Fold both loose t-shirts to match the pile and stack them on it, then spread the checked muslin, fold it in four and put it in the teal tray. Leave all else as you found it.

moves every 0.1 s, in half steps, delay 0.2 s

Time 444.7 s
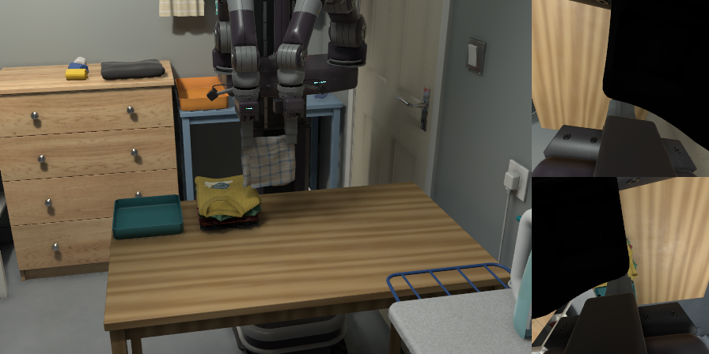C522 R487635642500600501519501402003e480528690 L516635648501600501481499598004e539538699

L499498502499500502500
hold
hold
hold
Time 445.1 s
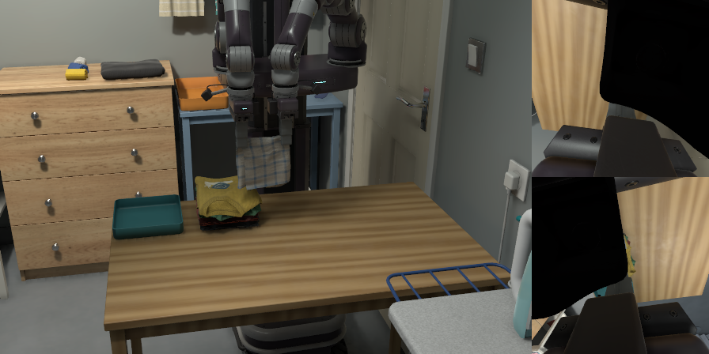C522 R484635641500600500520500402003e479528689 L513635647501600501481500598004e537539699

hold
hold
hold
hold
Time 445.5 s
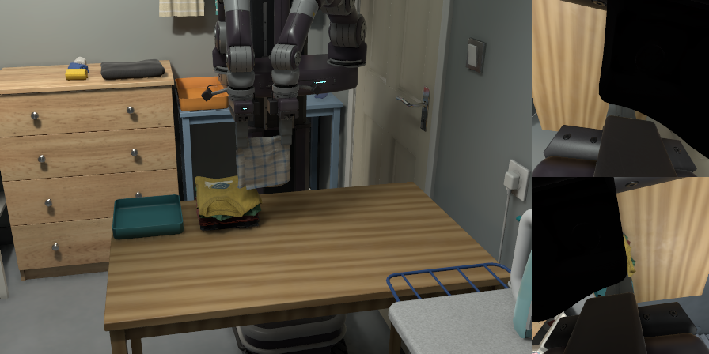C522 R484635641500600500520500402003e479528689 L513635647501600500481500598004e537539699

hold
hold
hold
hold
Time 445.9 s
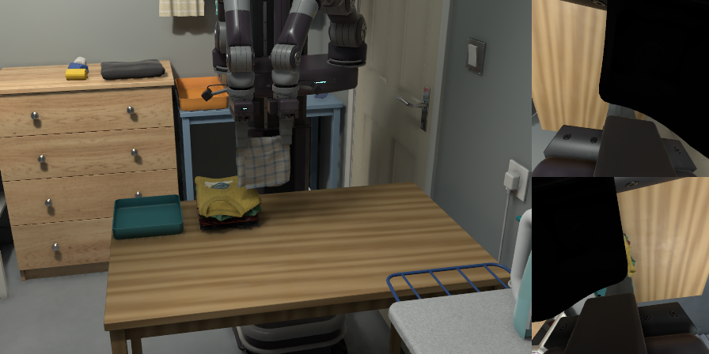C522 R484635641500600500520500402003e479528689 L513635647501600500481500598004e537539699

hold
hold
hold
hold
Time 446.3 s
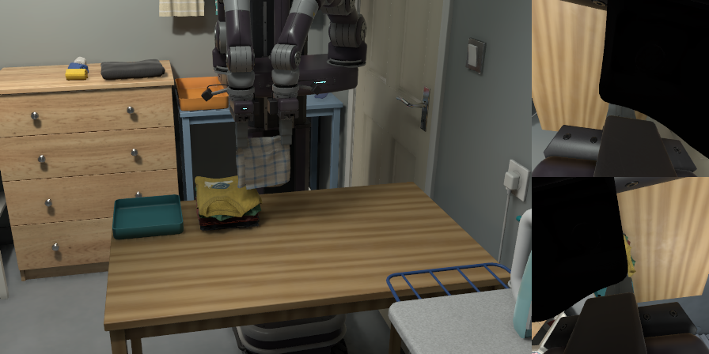C522 R484635641500600500520500402003e479528689 L513635647501600500481500598004e537539699

B500496500
B500488499
B500477499
B499466498
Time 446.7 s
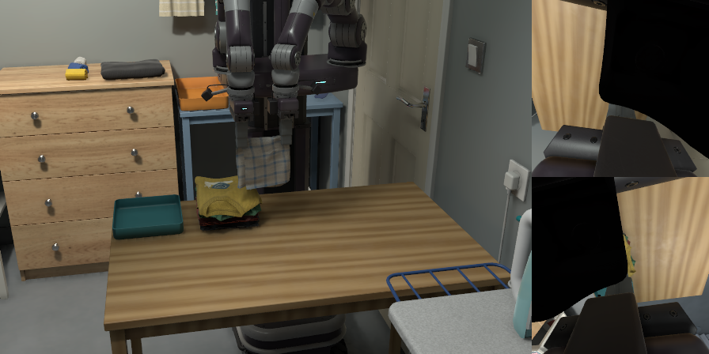C522 R484635641499600500520500402003e479528689 L513635647500600500481500598004e537539699

R490500499501500498500 B499456498
B499449498
R496500502 B500444497
B500441497
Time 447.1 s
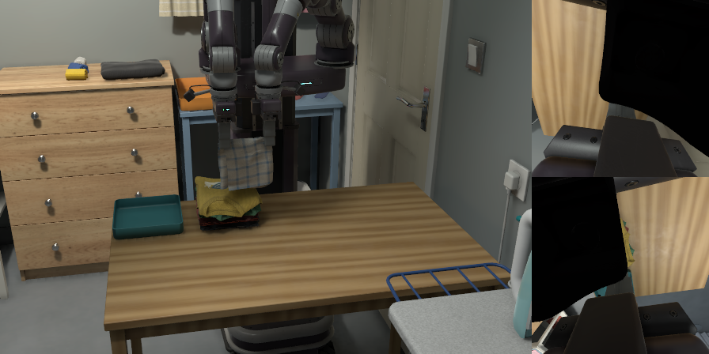C522 R470635638499600500519501402003e464528686 L499635644500600500481500598004e522539696

B499440497
B499441497
B499444497
B499449497
